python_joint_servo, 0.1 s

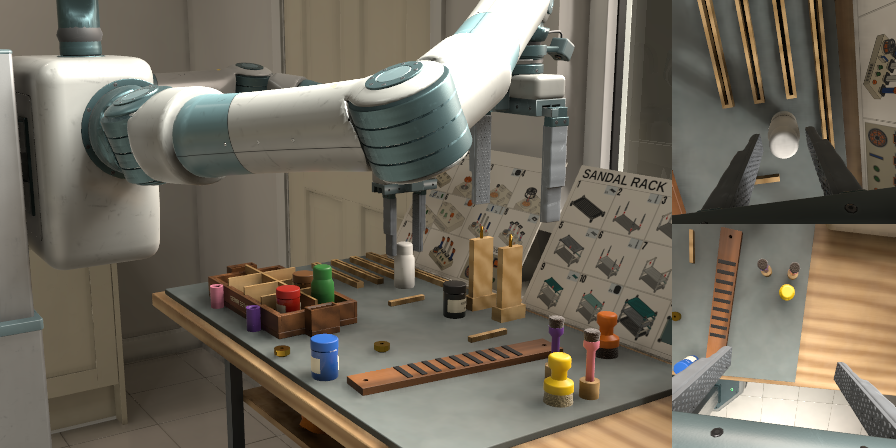R joints 111 78 -87 111 -77 110 -142, 464 -499 311, 0 0 -100, -4 -100 0, 128. L joints 92 19 -102 73 -85 79 -37, 713 97 94, 0 0 -100, 100 0 0, 54. Torso joints 679. Base. Camera -323 -1366 541, 50 84 -22, 86 -52 -1
right.servo_j([1.933, 1.358, -1.517, 1.929, -1.351, 1.920, -2.485])
right.gripper.move(0.128)
left.servo_j([1.606, 0.327, -1.781, 1.274, -1.479, 1.385, -0.639])
left.gripper.move(0.054)
torso.move(0.679)
base.move(0.000, 0.000, 0.000)

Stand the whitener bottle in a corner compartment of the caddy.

left.servo_j([1.606, 0.326, -1.781, 1.271, -1.478, 1.386, -0.632])
left.gripper.move(0.027)
